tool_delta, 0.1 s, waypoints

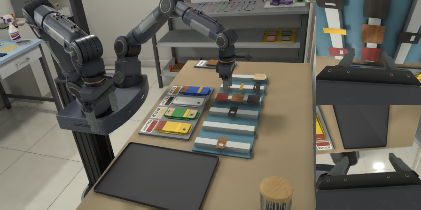R -232 485 804, 0 100 0, -38 0 -92, 110. L 216 645 1194, 0 100 0, -38 0 -93, 72. Base. Camera 712, -7 50 86, 99 14 0

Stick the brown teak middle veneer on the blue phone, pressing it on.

R500500500500500499500 L522506503500500501500 B501500501
